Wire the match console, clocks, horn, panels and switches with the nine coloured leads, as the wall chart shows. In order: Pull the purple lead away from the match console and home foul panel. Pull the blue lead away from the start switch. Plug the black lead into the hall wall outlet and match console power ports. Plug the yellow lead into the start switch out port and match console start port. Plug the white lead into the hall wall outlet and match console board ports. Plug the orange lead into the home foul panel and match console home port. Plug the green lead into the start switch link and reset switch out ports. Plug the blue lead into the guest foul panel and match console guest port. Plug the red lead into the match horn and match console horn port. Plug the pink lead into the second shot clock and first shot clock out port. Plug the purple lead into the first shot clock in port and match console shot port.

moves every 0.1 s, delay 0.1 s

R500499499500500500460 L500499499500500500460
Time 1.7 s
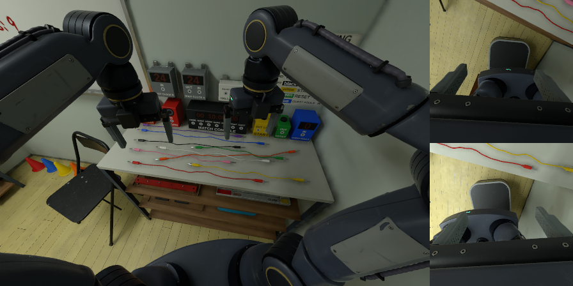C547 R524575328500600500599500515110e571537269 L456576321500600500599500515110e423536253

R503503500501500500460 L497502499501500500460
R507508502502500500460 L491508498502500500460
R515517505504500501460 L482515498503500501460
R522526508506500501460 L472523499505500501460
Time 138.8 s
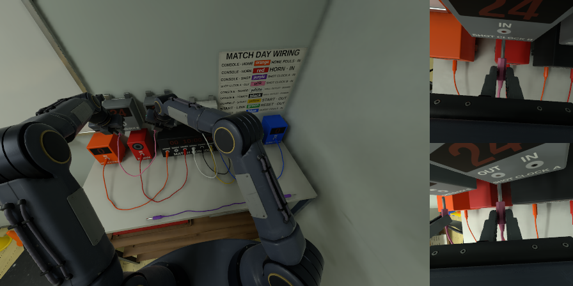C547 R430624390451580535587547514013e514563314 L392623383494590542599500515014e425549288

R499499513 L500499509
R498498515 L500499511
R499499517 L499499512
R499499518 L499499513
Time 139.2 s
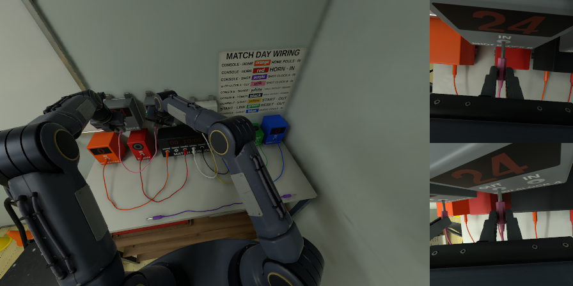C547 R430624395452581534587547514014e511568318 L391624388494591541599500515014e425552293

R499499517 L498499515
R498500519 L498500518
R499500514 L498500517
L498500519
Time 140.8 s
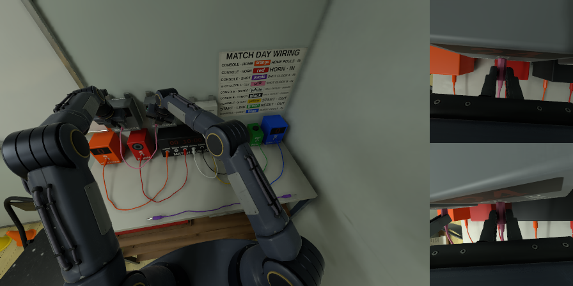C547 R429624399451580534587547514014e510572320 L390624393494591541599500514014e424556297

hold
hold
L501498499
R502497497 L501496498
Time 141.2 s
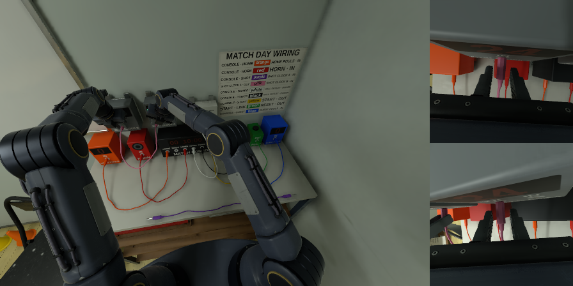C547 R429624399451580535587547514028e510572320 L391624393494591542599500514028e424556297

R505493495 L501493496
R508485491500502500500 L503486490500498500500
R511477485500504499500 L504476483500495500500
R517476480500507498500 L506475476500492500500
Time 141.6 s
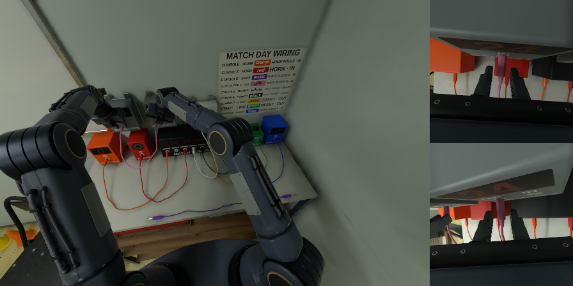C547 R431621397452580535588547513028e511568317 L391621391494591542599500516028e425554294

R526482477500510497500 L509482469500488500500
R536493476500512496500 L514494463500485501500e521478473
R544505477500512496500 L519507460500484501500
R550512478500512496500 L522516459499483500500
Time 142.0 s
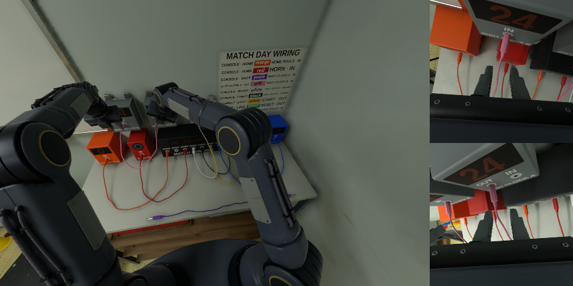C547 R441614388461582542590543501028e517554307 L394614379486591540595500532028e431545283

R551515478500513496500 L522520459499483500500
R551515477499513496500 L522522462500483500500
R551515477499512495500 L523523464500482500500
R552515477499512495500 L523523465500482500500
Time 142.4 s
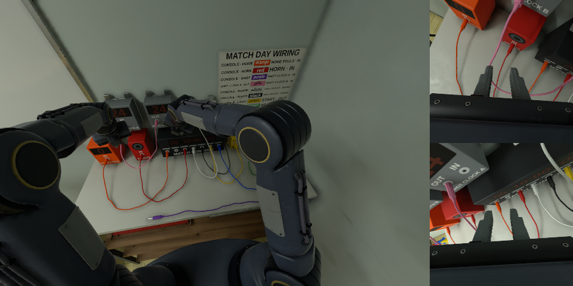C547 R462620379474584548591538483028e525543294 L403622361477591535584500555028e439538272

R552516477499513496500 L523523465499482500500
R552516479498513496500 L523523466499481500500
R552516481498513496500e512493485 L523523466500481500500
R552515482498514496500 L522523466500482500500
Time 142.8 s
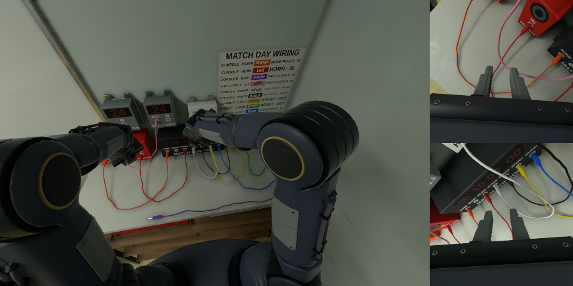C547 R485627369488586550588532466028e530538283 L413633347468591527565501576028e451536268

R552515481498514496500 L523523465500482500500
R552516482498513496500 L522523466500482499500
R553517482497513496500 L523524465500482499500
R552516482497513496500 L523523466500482500500
